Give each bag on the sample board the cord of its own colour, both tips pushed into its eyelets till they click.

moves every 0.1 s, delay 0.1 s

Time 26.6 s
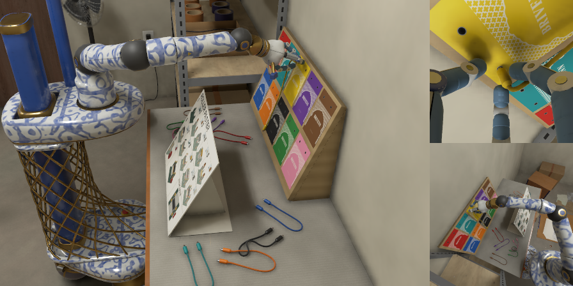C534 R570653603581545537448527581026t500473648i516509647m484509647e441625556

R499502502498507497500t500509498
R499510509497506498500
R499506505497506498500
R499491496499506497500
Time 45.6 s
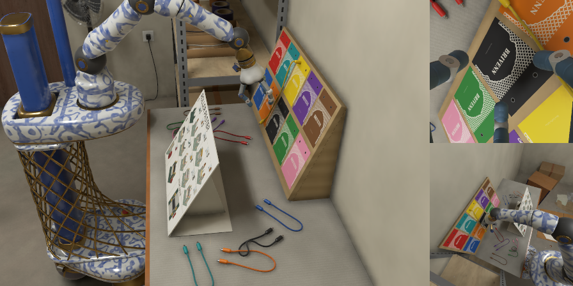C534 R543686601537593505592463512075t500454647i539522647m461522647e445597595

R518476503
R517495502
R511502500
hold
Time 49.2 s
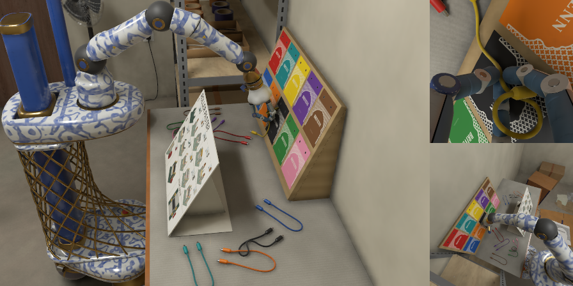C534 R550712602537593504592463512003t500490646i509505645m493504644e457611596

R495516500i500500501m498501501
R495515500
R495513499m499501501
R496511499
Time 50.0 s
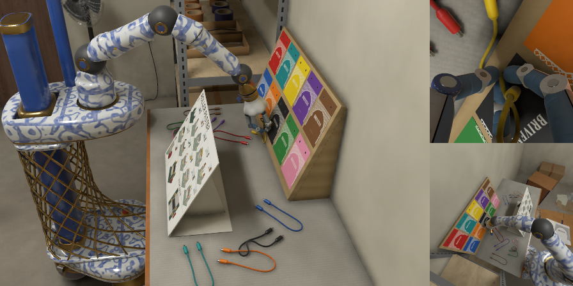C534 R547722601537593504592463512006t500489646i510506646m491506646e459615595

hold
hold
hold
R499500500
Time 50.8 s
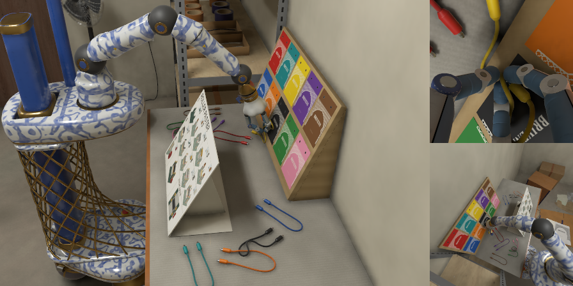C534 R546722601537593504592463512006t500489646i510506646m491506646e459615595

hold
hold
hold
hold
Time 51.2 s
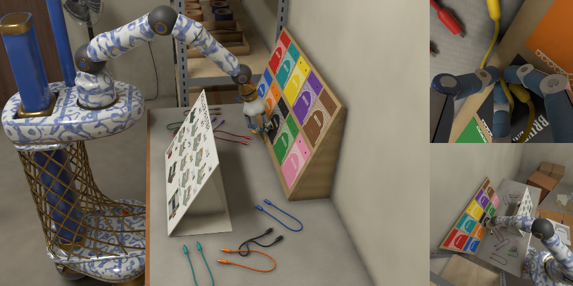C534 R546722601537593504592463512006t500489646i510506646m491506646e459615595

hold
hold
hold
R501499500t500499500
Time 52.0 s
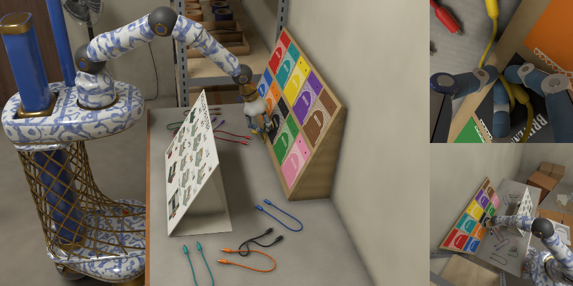C534 R547722601537593505592463512011t500486646i511507646m489507646e459615594

Ri503502501
Ri503502501m497502501
Rm497503501
Ri503503501m497503501
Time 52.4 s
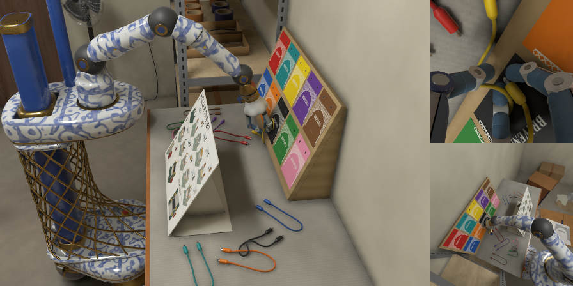C534 R547722602537593505592463512014t500483646i513507646m487506646e459616594

R502500500m497503501
R503501500i503503502m497504502
R503501501m496504502
Ri503504502
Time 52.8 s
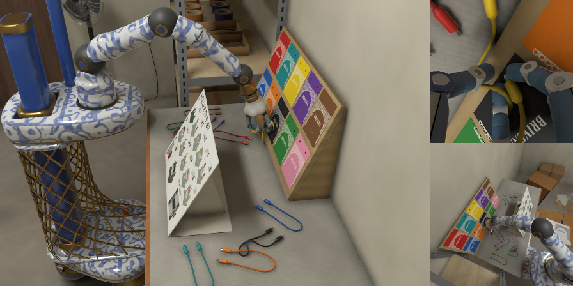C534 R547722601537593505592463512015t500483646i514506646m487506646e459616594

Ri503505502m496505502
Rm496506502
R503501500t500503500i498501502m501502502
Ri486494495m514494495
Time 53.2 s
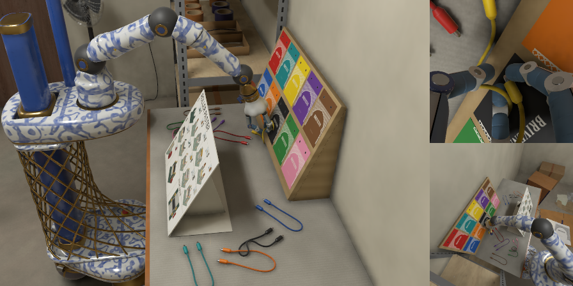C534 R547722602537593505592463512015t500483646i513506646m486506646e459616594

hold
Ri488496495m512497495
Ri490500497m510500497
Rm510502497
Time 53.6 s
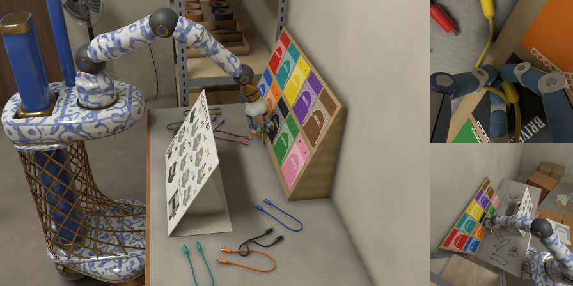C534 R548723602537593505592463512007t500486646i510502646m489502645e459616594

hold
hold
hold
hold
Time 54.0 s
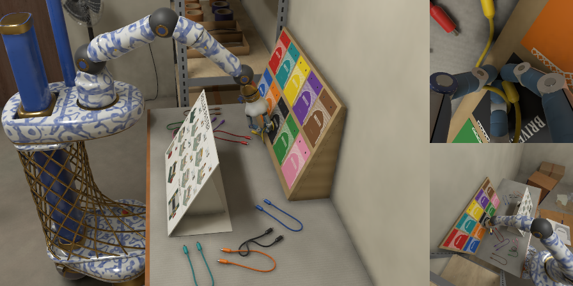C534 R548723602537593505592463512007t500486646i510502646m489502646e459616594

R497499500
R494497499
R491494499
R489492499
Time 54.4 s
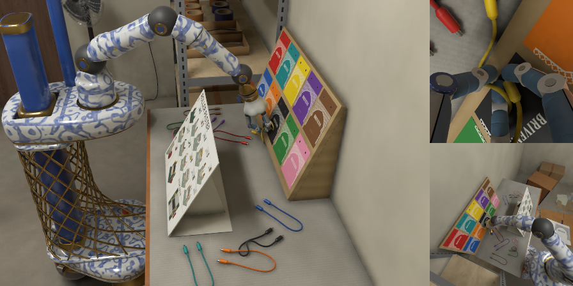C534 R546722601537593505592462512008t500486646i510503647m490504646e458615594

R489490498
R490490498500500500500
R494493499
hold
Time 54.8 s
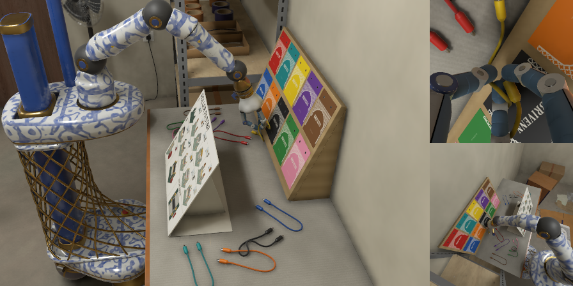C534 R542718601538592505592462512008t500486646i510503647m490504646e455609594

hold
hold
R499500499499499500500
R496501493494494501500
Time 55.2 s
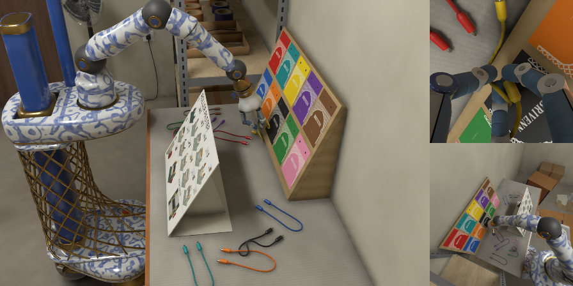C534 R542718601537593505592462512008t500486646i510503647m490504646e454609594

R492502486487489502500
R489504480482484504500
R488505477479481506500
R491504474478480507500
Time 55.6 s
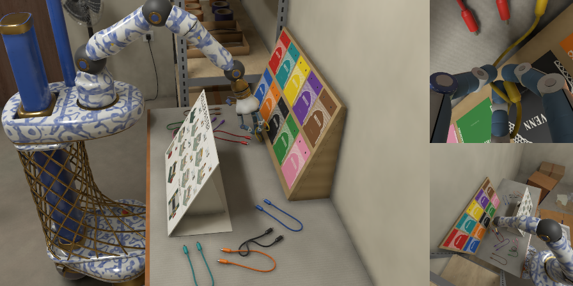C534 R538719593534594492588471537008t500486646i510503647m490504646e454608597

R494504473478480508500e505504510
R496505472479480510500e507508507
R499505472479480511500
R501506472479480512500
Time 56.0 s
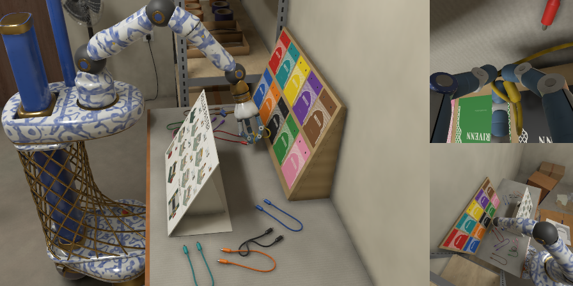C534 R535721580527592472573499568008t500486646i510503647m490504646e457609601

R501506472480481514500
R501506472481481515500
R501506472481481516500
R501506472481482518500
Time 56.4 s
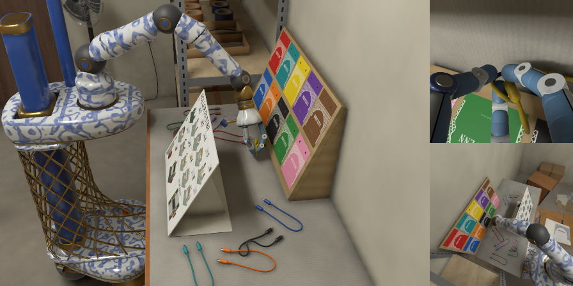C534 R535724567519586453546535582008t500486646i510503647m490504646e461616603

R502507472482483519500
R502509472483484520500
R502511474484485520500
R502512479488488516500
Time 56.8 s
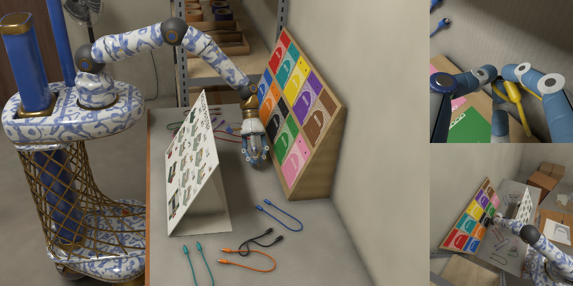C534 R536727554510576435510564576008t500486646i510503647m490504646e466627603

R502511485492492511500
R501509491495496505500
R500507496
hold
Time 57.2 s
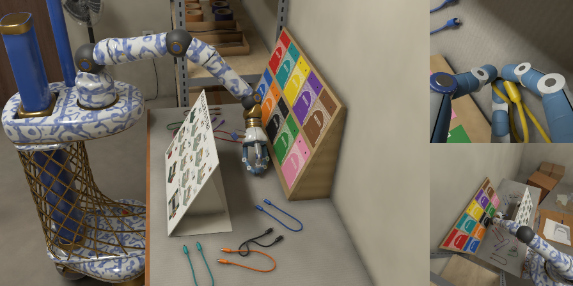C534 R537731548506570428493572569008t500486646i510503647m490504646e469637603

hold
hold
hold
hold
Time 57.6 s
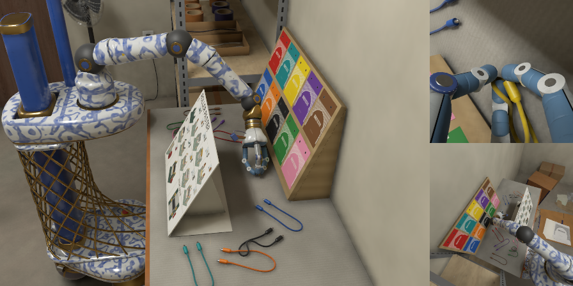C534 R536732548507569428493572569008t500486646i510503647m490504646e469638603

hold
hold
hold
R500502500
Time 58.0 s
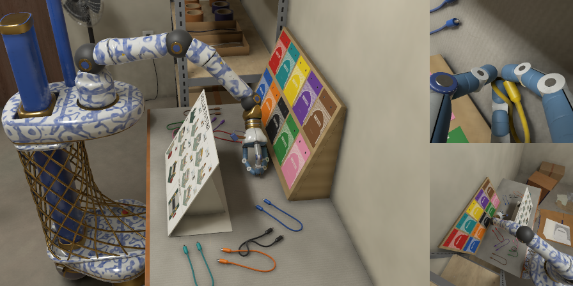C534 R536732548507569428493572569008t500486646i510503647m490504646e469638603

R500503500
hold
hold
Rt500496500i498501499m501501499
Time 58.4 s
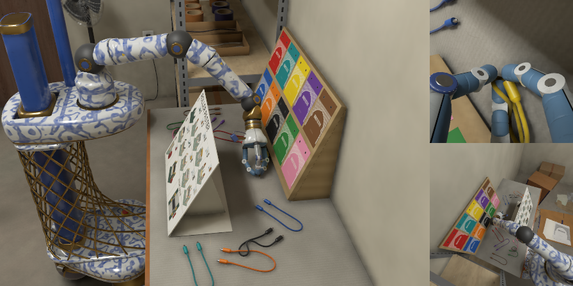C534 R537733548507569428494572569007t500486646i510503647m490504646e470638603

Rt500495500i509505499m490506499
Rm491506499
Ri509505499m491506499
Ri504503501m495505502
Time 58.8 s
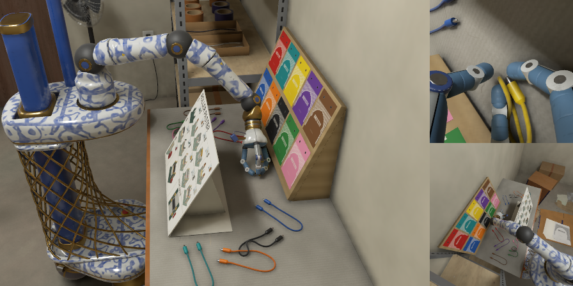C534 R536733548507569428494572569019t500482646i517507646m484506644e470638603

Ri500502501m499503503
Ri498501501
Ri497500500
Rm500503502
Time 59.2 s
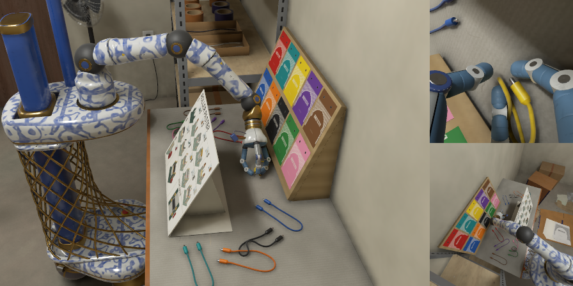C534 R537732548507569428494572569022t500481646i518509647m484506645e469638603

Ri498500500
hold
hold
hold
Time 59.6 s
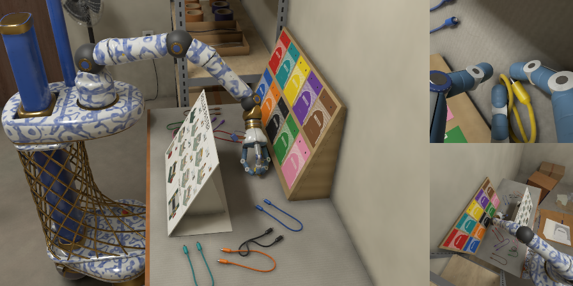C534 R537732548507569428494572569020t500481646i516509646m485506645e469638603

Ri501500500
hold
hold
hold
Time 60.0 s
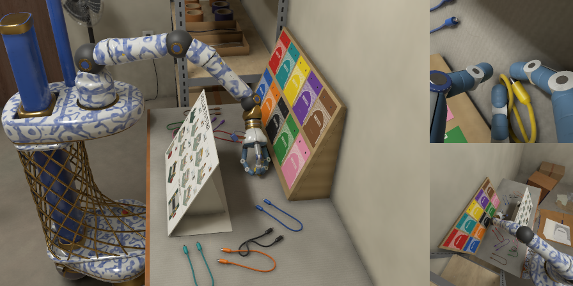C534 R537732548507569428494572569020t500481646i517509646m485506645e469638603

R500501499t500495500i504503500m494507501
R500500499t500491500i507505500m489510501
R500499499m487512501
R500499500i506504500m487512502
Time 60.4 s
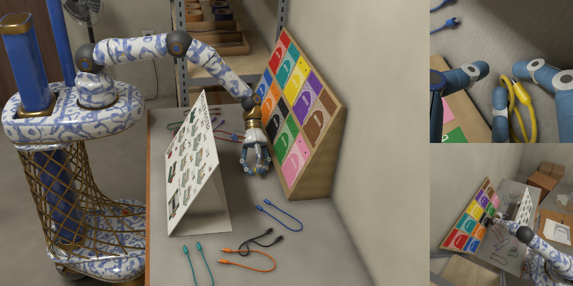C534 R537732548507569428494572569030t500475646i520511646m481509645e469638603

R500499500m489511502
Rm491510503
R500500500i500500501
R500499500i499500500
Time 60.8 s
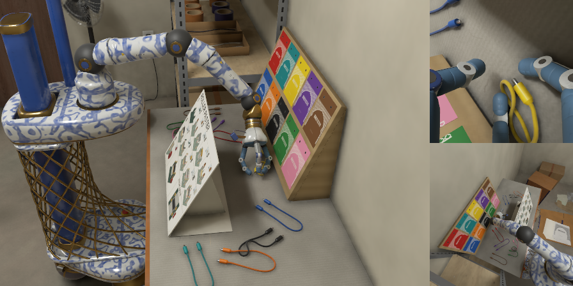C534 R536731548507569428494572569041t500472646i525514646m475513645e469637603

R501498500m494509503
R501496501m495508503
R500488503503500501500
R499482507506500501500m498504502
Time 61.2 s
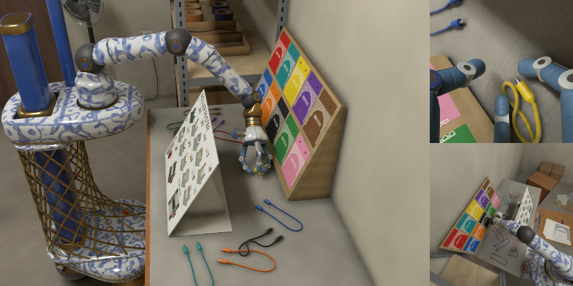C534 R537729548507570429493572570044t500472646i524514646m471519648e469636603

R498482514508500501500m503497499
R498485522508500501500m506493498
R497490527508500501500
R498492526507500501500
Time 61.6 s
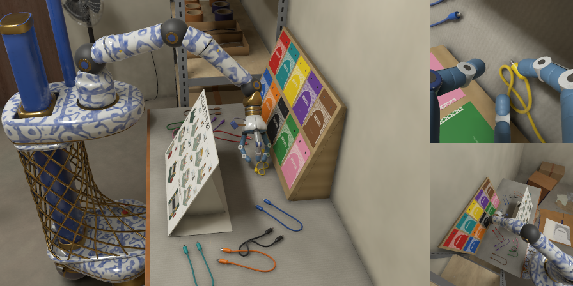C534 R536722556506577437492563577042t500472646i524514646m473517647e466628602

R499495515504501500500
R500499505502501500500m501499500
hold
hold
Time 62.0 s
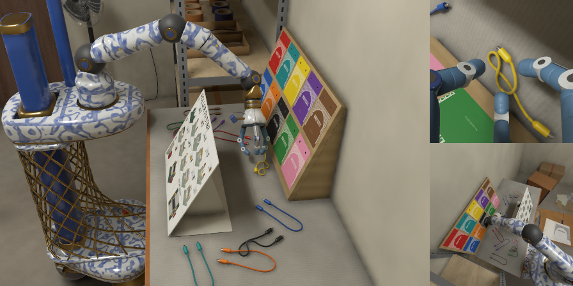C534 R535721562506581441493559580040t500472646i524514646m475515647e465624603

R500509497495503500500t500502500i498499500m502498500
R502519494490507500500t500505500i497498500m504497500
R503524492487509500500i497498500m504497500
R502524489486509500500t500505500i497498500m505498500
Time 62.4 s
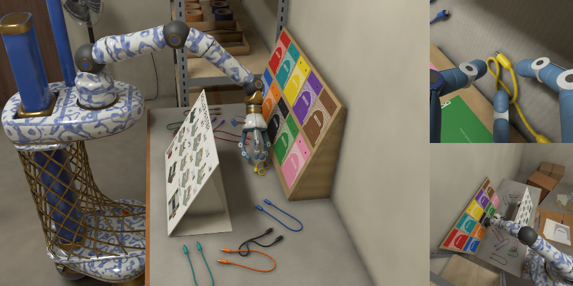C534 R536726560501575434498566575034t500476646i522513646m478512647e468631605

R501518489491506500500t500505500i497498500m505498500
R500511490496502500500i497498500m504498500
R499506493t500502500i496498500
R499505495t500505498i494497498m507497497
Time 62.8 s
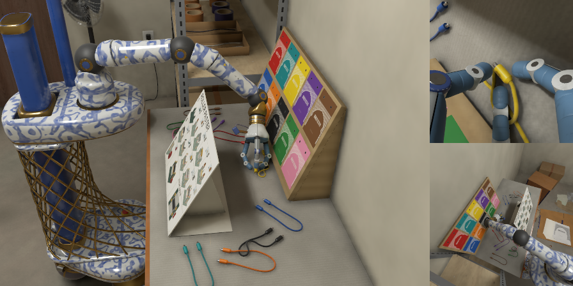C534 R536732555496567426503574567023t500481646i518509646m483508646e471645608

R500504496t500511495i487494494m514494493
Rt500499500i500502501m498504501
Rt500495502i504504503m494507504
Ri505505504m492509505
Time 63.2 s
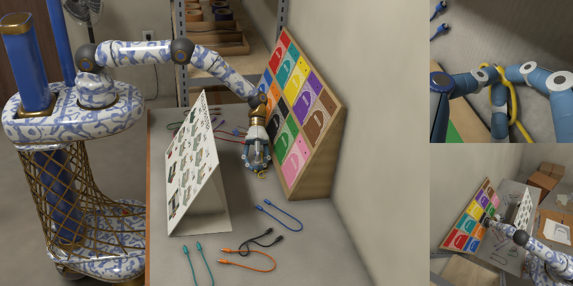C534 R536733554496567426503574567011t500486644i513506644m488504643e471647608

Ri505505503m493509504
Ri505506504m493509504
Ri505506503m493509503
Ri505506503m493509503
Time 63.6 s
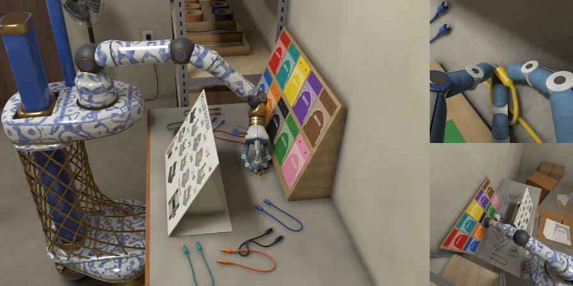C534 R536733554496567426503574567018t500481646i515507646m485507646e471646608

Ri506507503m493509503
Rm494510503
Rm494510503
Ri507507503
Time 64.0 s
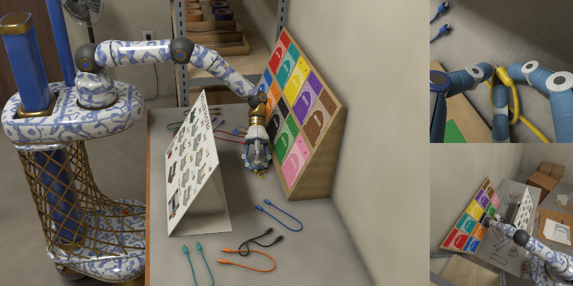C534 R536733554496567426504575567019t500481646i515508646m484508646e471646608

Ri507508503m493510503
hold
Ri507508503m493511503
hold
